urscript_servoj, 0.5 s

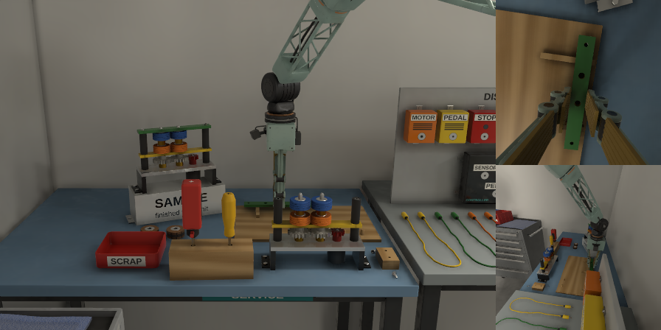R joints -2 72 66 0 42 -58, 1012 34 14, 0 0 -100, 87 -49 0, 27. Torso joints 328. Camera -236 840 563, 84 -47 -29, -49 -87 0
servoj([-0.0366, 1.2501, 1.1502, -0.0072, 0.7386, -1.0169])
rq_move(216)
set_torso([0.328])

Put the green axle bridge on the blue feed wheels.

servoj([-0.0478, 1.1307, 1.2838, -0.0071, 0.7247, -1.0058])
rq_move(230)
